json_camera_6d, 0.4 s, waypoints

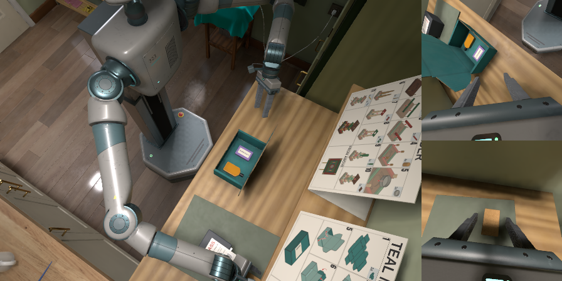R 158 548 958, 50 57 66, -52 80 -30, 82. L 228 -138 1131, -8 77 63, -30 -62 72, 70. Base. Camera 2053, -1 -36 -93
{"right": {"position": [0.158, 0.548, 0.958], "rotation": [0.697, 0.190, -0.692, -0.517, 0.802, -0.300], "gripper": 0.082}, "left": {"position": [0.228, -0.138, 1.131], "rotation": [-0.951, 0.134, -0.279, -0.300, -0.622, 0.723], "gripper": 0.070}, "base": [0.000, 0.000, 0.000]}

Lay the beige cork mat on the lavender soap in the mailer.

{"right": {"position": [0.156, 0.552, 0.972], "rotation": [0.695, 0.191, -0.694, -0.521, 0.798, -0.302], "gripper": 0.082}, "left": {"position": [0.228, -0.138, 1.131], "rotation": [-0.951, 0.134, -0.280, -0.301, -0.622, 0.723], "gripper": 0.070}, "base": [0.000, 0.000, 0.000]}
